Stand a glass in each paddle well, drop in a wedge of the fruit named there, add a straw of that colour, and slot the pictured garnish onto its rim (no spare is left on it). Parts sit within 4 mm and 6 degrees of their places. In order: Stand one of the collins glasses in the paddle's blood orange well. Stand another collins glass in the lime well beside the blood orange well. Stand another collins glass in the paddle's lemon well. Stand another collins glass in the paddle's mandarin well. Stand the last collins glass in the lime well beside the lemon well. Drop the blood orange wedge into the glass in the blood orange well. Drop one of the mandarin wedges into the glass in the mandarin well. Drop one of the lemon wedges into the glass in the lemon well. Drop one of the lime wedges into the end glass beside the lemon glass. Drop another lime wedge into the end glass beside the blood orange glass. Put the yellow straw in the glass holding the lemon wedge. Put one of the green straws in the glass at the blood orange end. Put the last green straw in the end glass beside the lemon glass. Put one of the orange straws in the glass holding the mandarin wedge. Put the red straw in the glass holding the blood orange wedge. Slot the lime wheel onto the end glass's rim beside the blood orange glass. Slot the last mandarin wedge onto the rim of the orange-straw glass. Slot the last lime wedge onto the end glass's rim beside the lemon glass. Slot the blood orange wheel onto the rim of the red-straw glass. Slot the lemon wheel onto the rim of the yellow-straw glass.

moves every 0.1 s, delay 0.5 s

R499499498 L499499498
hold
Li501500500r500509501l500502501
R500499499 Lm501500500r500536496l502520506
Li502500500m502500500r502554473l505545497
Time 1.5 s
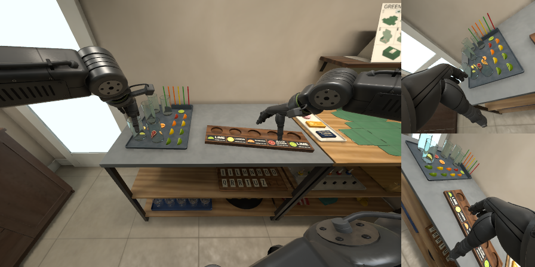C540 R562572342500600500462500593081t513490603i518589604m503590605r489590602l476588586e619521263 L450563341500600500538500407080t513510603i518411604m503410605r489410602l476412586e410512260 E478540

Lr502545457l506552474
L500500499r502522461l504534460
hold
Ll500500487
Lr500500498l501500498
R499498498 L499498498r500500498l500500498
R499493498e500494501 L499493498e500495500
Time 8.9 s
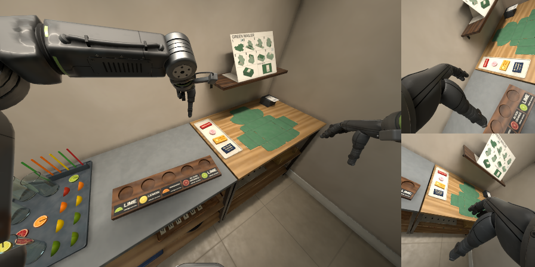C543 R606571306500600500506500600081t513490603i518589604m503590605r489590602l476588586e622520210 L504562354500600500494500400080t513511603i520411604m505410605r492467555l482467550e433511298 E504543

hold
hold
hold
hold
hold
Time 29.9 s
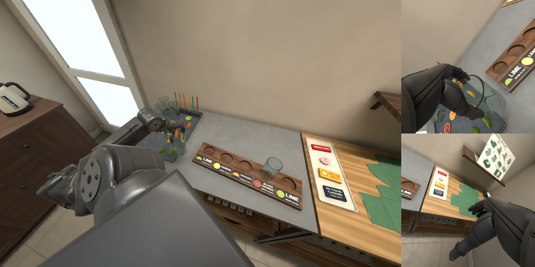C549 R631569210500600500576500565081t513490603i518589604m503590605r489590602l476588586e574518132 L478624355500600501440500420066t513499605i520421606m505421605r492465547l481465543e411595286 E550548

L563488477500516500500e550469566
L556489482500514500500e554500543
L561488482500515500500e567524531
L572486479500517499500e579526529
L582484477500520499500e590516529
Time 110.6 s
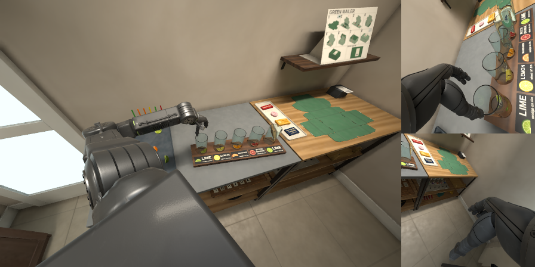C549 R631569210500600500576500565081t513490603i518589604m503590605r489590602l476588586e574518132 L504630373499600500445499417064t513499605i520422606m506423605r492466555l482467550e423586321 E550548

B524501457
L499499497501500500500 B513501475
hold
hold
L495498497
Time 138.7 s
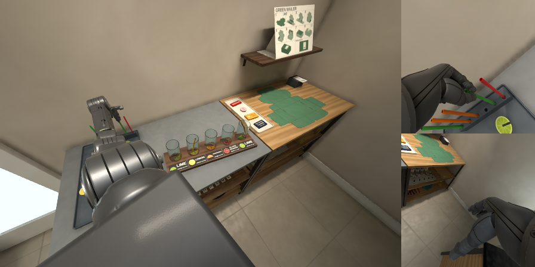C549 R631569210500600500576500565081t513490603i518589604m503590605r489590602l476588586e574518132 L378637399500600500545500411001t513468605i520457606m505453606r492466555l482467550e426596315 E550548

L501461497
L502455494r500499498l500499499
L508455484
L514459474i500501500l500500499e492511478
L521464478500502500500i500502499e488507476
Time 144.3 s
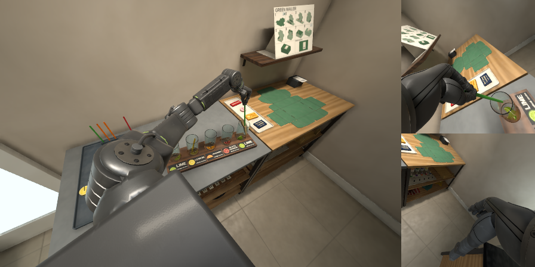C549 R631569210500600500576500565081t513490603i518589604m503590605r489590602l476588586e573518131 L563611405515599500419512442000t513467605i520462604m505454606r492465551l482466546e484584342 E550548

L500518497t500501500i500499500m500499500
L501511498t500501500
L501506499500500499500t500502500i501498501m500498500
L500503499t500502499i501496501m500498499
Lt501505499i501492501m500494499r500500501l500500501
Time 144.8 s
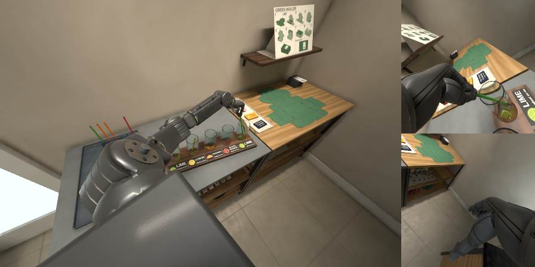C549 R631569210500600500576500565081t513490603i518589604m503590605r489590602l476588586e573518131 L560631403526596503422523442000t513467605i520462604m505454606r492465551l482466546e478595337 E550548

Lt500509500i500484501m500489499r500500502
Lt500509500i500479500m500486499
L498496500t500505500m500491499l500500501
L497493500i499487498r499500502l500500501
L494486500l500500501
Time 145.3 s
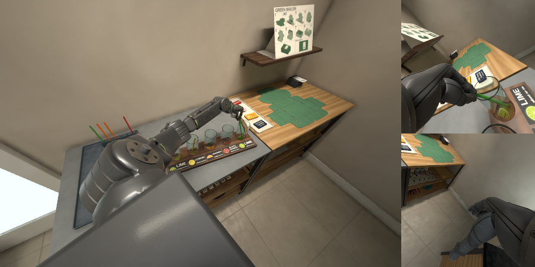C549 R631569210500600500576500565081t513490603i518589604m503590605r489590602l476588586e573518131 L561636403528596503422525442001t512470605i520461604m505451606r492465551l482466546e478597335 E550548

L492481500i500501500m500503501l500500501
L493483500i501505502m500505501r500500501l500500501
Ll500500501
hold
Lr500501501
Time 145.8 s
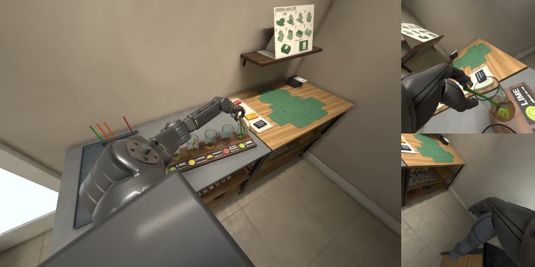C549 R631569210500600500576500565081t513490603i518589604m503590605r489590602l476588586e573518131 L560635403529596503422525442028t513479605i520439605m505437605r492465553l482466548e478597335 E550548

hold
hold
hold
hold
L498499499
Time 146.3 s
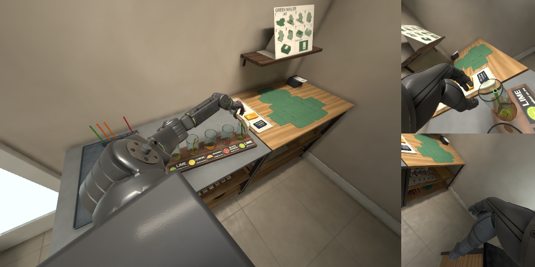C549 R631569210500600500576500565081t513490603i518589604m503590605r489590602l476588586e573518131 L559631403528596503422525442024t513479605i520442606m505442605r491466555l482466549e476596336 E550548

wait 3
L497499500
L492500503500498500500
L481502510499495500500
L466504518498491501500e488503498
L448506527497487501500e484506496
L429509534497482502500e478509493
L408512538496477503500e473511492
L387514540495473504500e467511489
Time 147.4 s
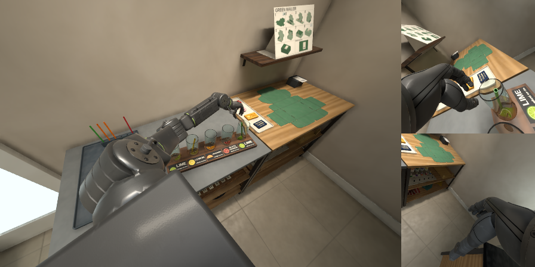C549 R631569210500600500576500565081t513490603i518589604m503590605r489590602l476588586e573518131 L558630403528596503423525442024t513479605i520442606m505442605r491466556l482466549e475596336 E550548

L367514538494469506500e463510487
L349513533493466507500e459508485
L334510524493463508500e456506483
L325507512493461508500e455503481
L320501499493461509500e455500480
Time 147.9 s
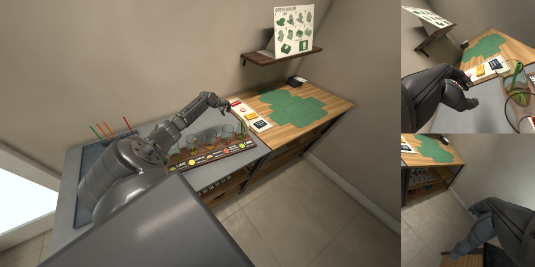C549 R631569210500600500576500565081t513490603i518589604m503590605r489590602l476588586e573518131 L538633413526596505434521428024t513479605i520442606m505442605r491466556l482466549e468598334 E550548

L322495485494461509500e455498480
L329489473494462509500e457496480
L342484465494464509500e459493481
L358480459495467508500e464491483
L379478458496470507500e469491484
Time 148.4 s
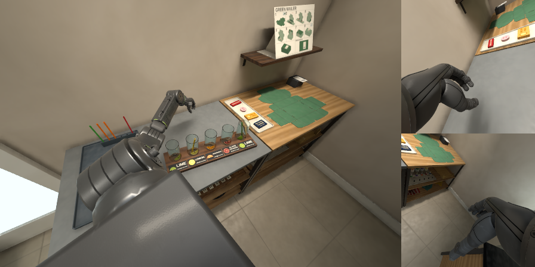C549 R631569210500600500576500565081t513490603i518589604m503590605r489590602l476588586e573518131 L481638425517598505471510405024t513479605i520442606m505442605r491466556l482466549e452601328 E550548

L400478459497475506500e474492486
L423481465497480505500
L445485473498485504500
L467491482
L483495490
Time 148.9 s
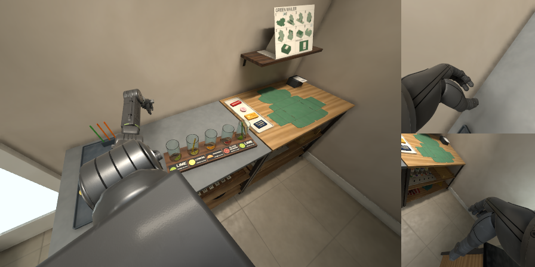C549 R631569210500600500576500565081t513490603i518589604m503590605r489590602l476588586e574518132 L422635418507600503514502401024t513479605i520442606m505442605r491466556l482466549e436599321 E550548

L493498495499498501500
L498499498
hold
hold
hold
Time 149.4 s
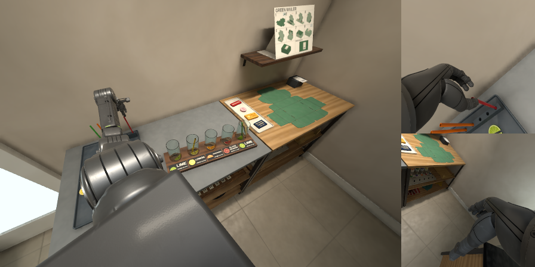C549 R631569210500600500576500565081t513490603i518589604m503590605r489590602l476588586e574518132 L387628404501600501543500410024t513479605i520442606m505442605r491466556l482466549e428597317 E550548

hold
L501499499
L502499499
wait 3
L500509500t500497500i500504500m500503500l501501501
L499518500t500495500i500506500m500505500
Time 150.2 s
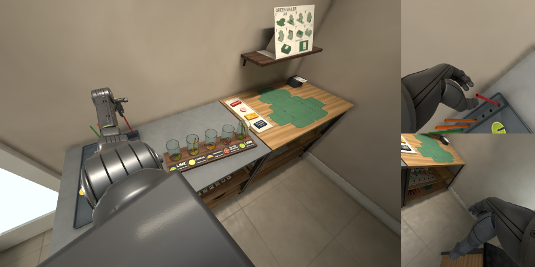C549 R631569210500600500576500565081t513490603i518589604m503590605r489590602l476588586e574518132 L386628403500600500545500410024t513479605i520442606m505442605r491466556l482466549e428596316 E550548

L499525500501500500500t500495500i500506500m500505500
L499525499t500495500i500507500m500505500
L500518499t500495500i500507500m500505500
L500510499t500495500i500507500m500505500
Lt500495500i500507500m500506500
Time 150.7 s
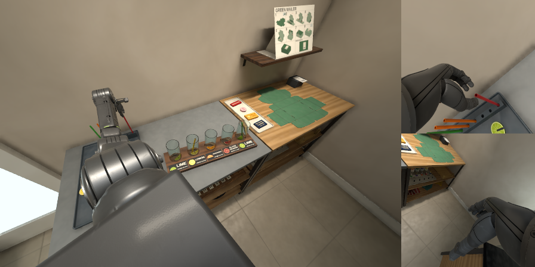C549 R631569210500600500576500565081t513490603i518589604m503590605r489590602l476588586e574518132 L386629403500600500545500410021t513478605i520444606m505443605r491467556l482467550e428597316 E550548

Lt500495500m500506500
Lt500495500i499504499m500506500
Lt500496499i499503499m500502499
L500498499t500495498i499503499m500501498r500500498l500500498
L500487499t500494497i499502499
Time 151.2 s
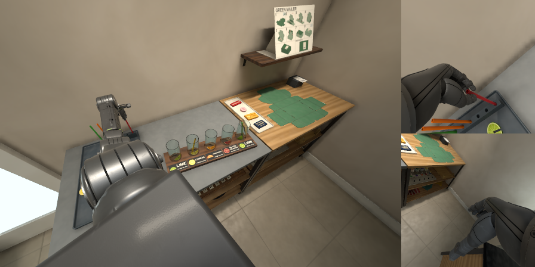C549 R631569210500600500576500565081t513490603i518589604m503590605r489590602l476588586e574518132 L386636403500600500545500410006t513471605i520453606m505451606r491467556l482467550e429598316 E550548

L500474499t500495498m500502498r500500497
L501461498l500499498
L503454494
L508454483
L514458474r500499499e493509482
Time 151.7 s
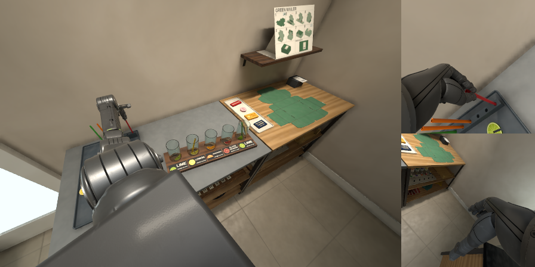C549 R631569210500600500576500565081t513490603i518589604m503590605r489590602l476588586e574518132 L386637403500600501545501410000t513468605i520458606m505454606r491467555l482467550e429598316 E550548

L521463477499502499500e486504479
L530468488499505498500e476491480
L545474501499510496500e472481486
L560481511499514495500e473474492
L565488514498515494500e477472498
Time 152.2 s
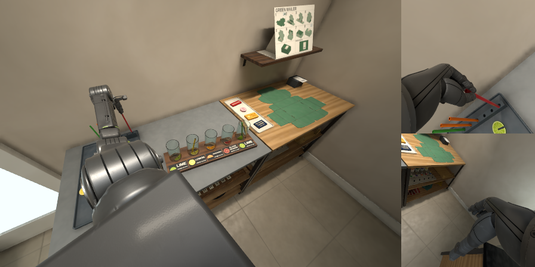C549 R631569210500600500576500565081t513490603i518589604m503590605r489590602l476588586e574518132 L387622401500600501545501410000t513468604i520458605m505453605r492467552l482466547e428597315 E550548

L564492514498514494500e482472502
L560495512498513494500e486472505
L559496512499513494500e488471508
L566495512499515493500e491468513
L575495514499518493500e499472520
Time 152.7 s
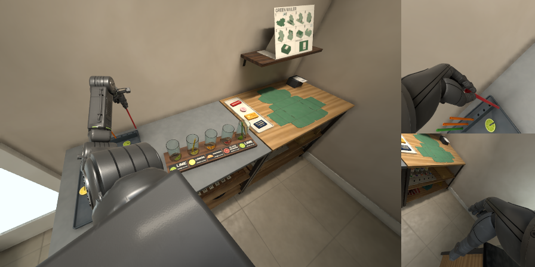C549 R631569210500600500576500565081t513490603i518589604m503590605r489590602l476588586e574518132 L402610399502600500535500407000t513468604i520458605m505453605r492466552l482466547e420595309 E550548

L583494514499520493500e506474526
L587494513499520493500
L589493511499521493500
L589492509500521494500
L588492506500522494500
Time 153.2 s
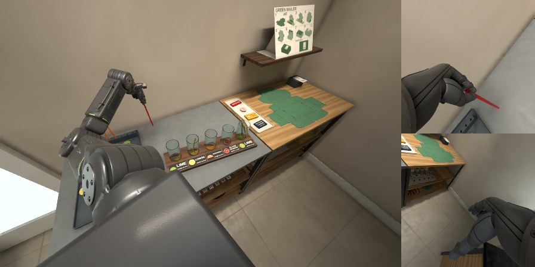C549 R631569210500600500576500565081t513490603i518589604m503590605r489590602l476588586e574518132 L424609404508600498520496402000t513468604i520458605m505453605r492466552l482466547e414584310 E550548

L585491503500521495500
L575492500501519495500
L565492498501517496500
L559493496501515497500
L559492494501516498500
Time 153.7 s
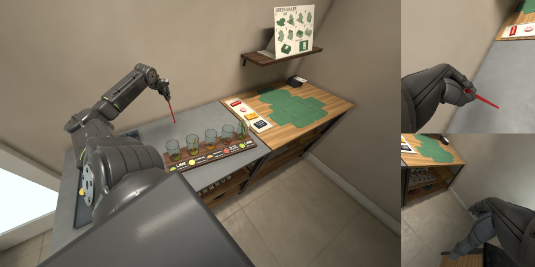C549 R631569210500600500576500565081t513490603i518589604m503590605r489590602l476588586e574518131 L460606410515599492490494401000t513468604i520458605m505453605r492466552l482466547e418574321 E550548

L566491491502518498500
L575490488503521498500
L581489484503523499500
L583489481503524500500
L574490479503523501500
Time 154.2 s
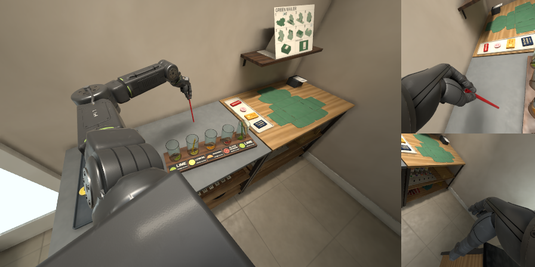C549 R631569210500600500576500565081t513490603i518589604m503590605r489590602l476588586e574518131 L488604410517598489465495406000t513468604i520458605m505453605r492466552l482466547e426560333 E550548

L563491478504521502500
L556492477504520502500
L552493476504519503500
L547498477504517503500
L539502480503514503500
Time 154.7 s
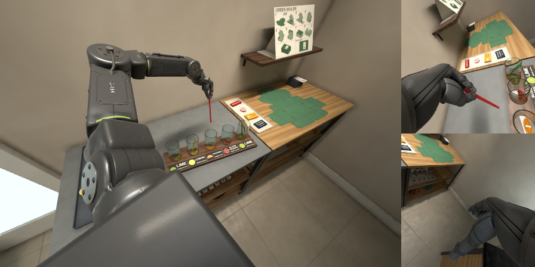C549 R631569210500600500576500565081t513490603i518589604m503590605r489590602l476588586e574518131 L517600405513598487440498420000t513468604i520458605m505453605r492466552l482466547e442538342 E550548

L525504487502510502500
hold
L504501497
hold
L499499499500500499500
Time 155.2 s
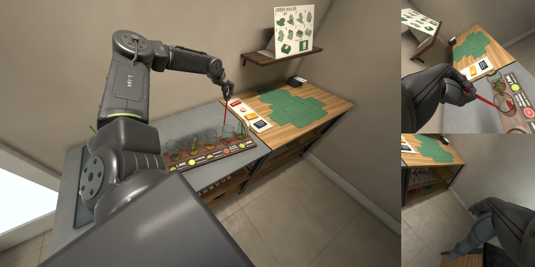C549 R631569210500600500576500565081t513490603i518589604m503590605r489590602l476588586e573518131 L538598397506599490422498438000t513468604i520458605m505453605r492466552l482466547e458532345 E550548

hold
L500501499
L501510501498500499500
L502522504496500498500
L501535507493500497500e515521506
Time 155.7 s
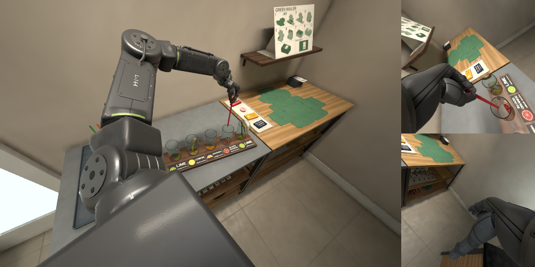C549 R631569210500600500576500565081t513490603i518589604m503590605r489590602l476588586e573518131 L543599395504599490418498443000t513468604i520458605m505453605r492466552l482466547e463532346 E550548

L498545509490500495500e525517505
L495546509490499495500e535507503
L495533508e531501501
hold
hold
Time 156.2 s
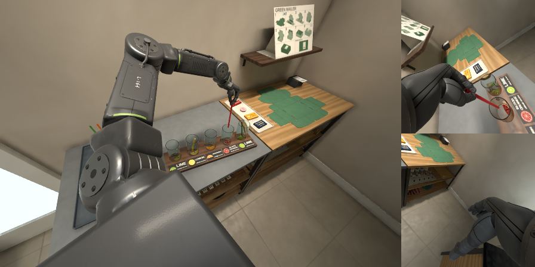C549 R631569210500600500576500565081t513490603i518589604m503590605r489590602l476588586e573518132 L544603395505599488418497443000t513468604i520458605m505453605r492466552l482466547e464534347 E550548

hold
hold
L499500499
hold
hold
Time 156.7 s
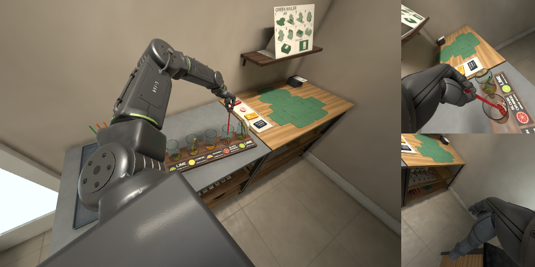C549 R631569210500600500576500565081t513490603i518589604m503590605r489590602l476588586e573518131 L543617398510597478418495443000t513468604i520458605m505453605r492466552l482466547e473538348 E550548

B499500500
B490502500
B476505500
B461508499
B450511499
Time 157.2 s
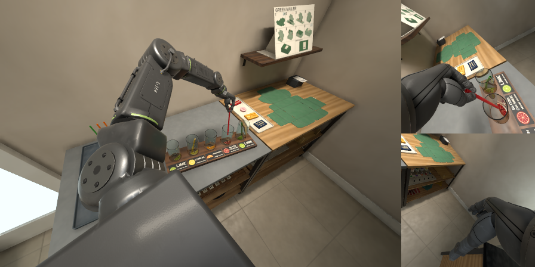C549 R631569210500600500576500565081t513490603i518589604m503590605r489590602l476588586e573518131 L543617398510597478418496443000t513468604i520458605m505453605r492466552l482466547e474537348 E550548

B445512499
B446512499
Li500501500r500499499 B452510499
B464507500
Li499503499 B479504500
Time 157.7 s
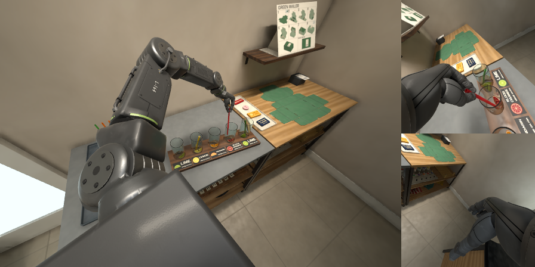C549 R629569209499600500576501565081t513490603i518589604m503590605r489590602l476588586e572518131 L541617397510597478418495443000t513468604i520458605m506453605r492466552l482466547e473537348 E550548

hold
hold
L503501501500500500500
hold
hold
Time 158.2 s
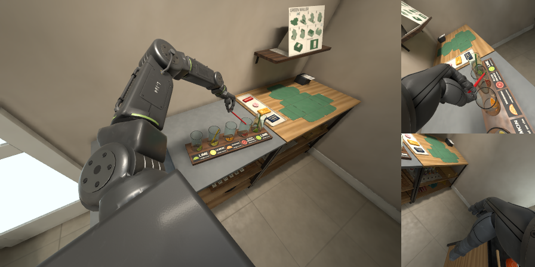C548 R631568211500600500576500565081t513490603i518589604m503590605r489590602l476588586e577518133 L544616399511597478418496443000t514467604i520458605m505453605r492465551l482466547e478538350 E550548

hold
hold
hold
hold
hold
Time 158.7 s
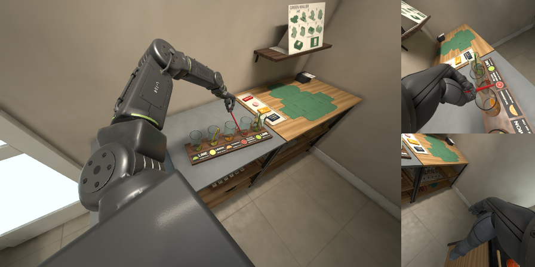C549 R630569210499600500576501565081t513490603i518589604m503590605r489590602l476588586e572518131 L542617398510597478418496443000t513467604i520459605m505453605r492465551l482466547e473537347 E550548

hold
hold
L498483498
L499468499e491487497
L500457499e487484496
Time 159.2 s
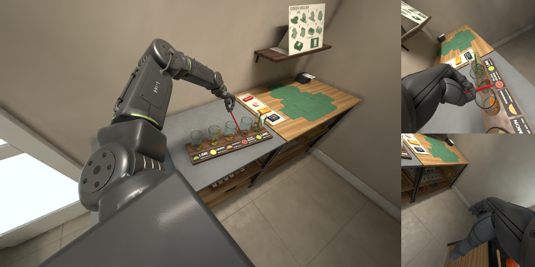C549 R631569210500600500576500565081t513490603i518589604m503590605r489590602l476588586e573518131 L543617398510597478418496443000t513467604i520459605m505453605r492465551l482466547e474538348 E550548

L500456499e485488497
L499468499
hold
L498492499
hold
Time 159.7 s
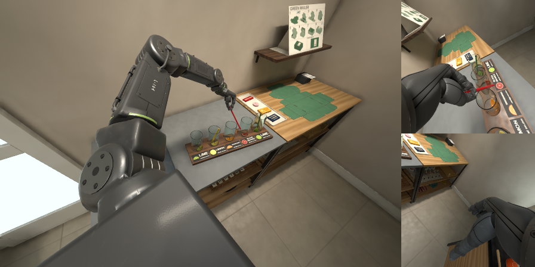C549 R631569210500600500576500565081t513490603i518589604m503590605r489590602l476588586e573518131 L543613398511597478418496443000t513467604i520459605m505453605r492465551l482466547e473535348 E550548

hold
hold
hold
hold
hold
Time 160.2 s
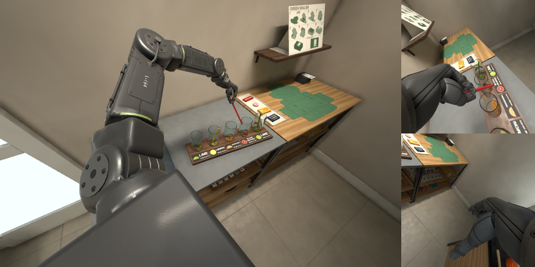C549 R631569210500600500576500565081t513490603i518589604m503590605r489590602l476588586e573518131 L543602398511597478418496443000t513467604i520459605m505453605r492465551l482466547e469532347 E550548

L498499499
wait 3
L498498500
L493496503500499500500
L484493509501497500500e488504500
L470489518502494501500e477507499
L452485529503490501500e465514499
L430481539504485502500e453518496
L404480549505478503500e442526492
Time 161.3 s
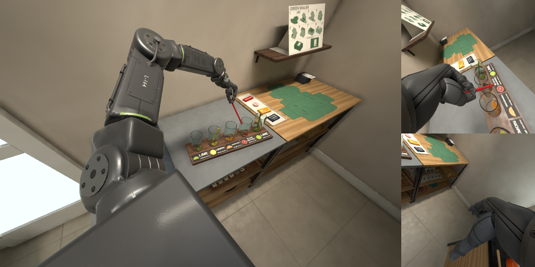C549 R631569210500600500576500565081t513490603i518589604m503590605r489590602l476588586e573518131 L542602398510597478418496443000t513467604i520459605m505453605r492465551l482466547e468532347 E550548

L376481555505469505500e434533485
L346486555505460506500e429538478
L321493547505451507500e427543470
L303502531504445507500e429549462
L296513509503441508500e436551456
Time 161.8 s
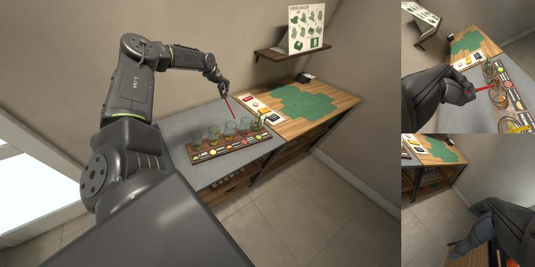C549 R631569210500600500576500565081t513490603i518589604m503590605r489590602l476588586e573518131 L530598406511598482423497436000t513467604i520459605m505453605r492465551l482466547e458535346 E550548

L297523486502439508500e444553451
L307530465500440508500
L324534448500443508500
L349535438499448507500
L378532437498456506500e478534458
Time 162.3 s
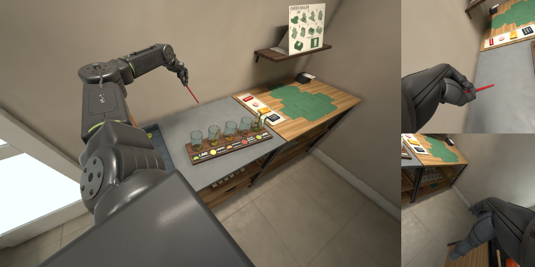C549 R631569210500600500576500565081t513490603i518589604m503590605r489590602l476588586e573518131 L473592426511599494465498406000t513467604i520459605m505453605r492465551l482466547e432549337 E550548

L411525446498467505500e486527468
L444516462499478504500
L471509478
hold
hold
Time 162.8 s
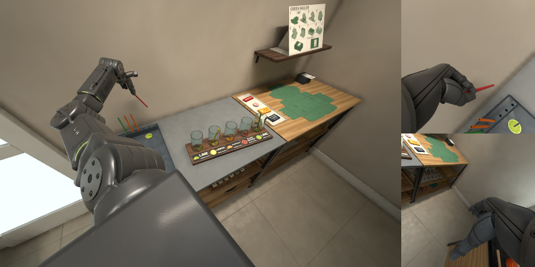C549 R631569210500600500576500565081t513490603i518589604m503590605r489590602l476588586e574518132 L402603415505600501540499408000t513467604i520459605m505453605r492465551l482466547e414569319 E550548

hold
hold
hold
hold
L501499500
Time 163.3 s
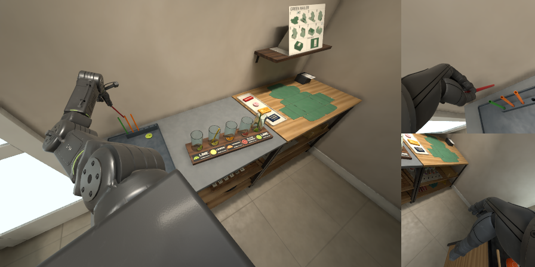C549 R631569210500600500576500565081t513490603i518589604m503590605r489590602l476588586e574518132 L378610400500600500566500425000t513467604i520459605m505453605r492465551l482466547e410576310 E550548

L502499500
hold
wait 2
L501509499
L501520499t500499499i500499500m500501499r500501500
L501534500t500505500i501492501m500496500r500501502l500500501
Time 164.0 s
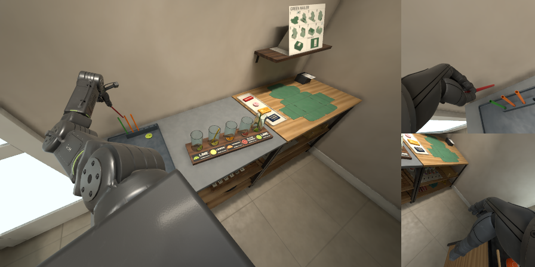C549 R631569210500600500576500565081t513490603i518589604m503590605r489590602l476588586e574518132 L378610400500600500566500425000t513467604i520459605m505453605r492465551l482466547e410576310 E550548

L501541500t500511500i501486501m500491500r500501504
L501540500500500499500t500512501i502485501m500491500
L501534499i501487500m500493500r500500502l500500501
L501522499t500504500i499491498m500495499r500500501l500500501
L501511499500500500500m500497500l500500501
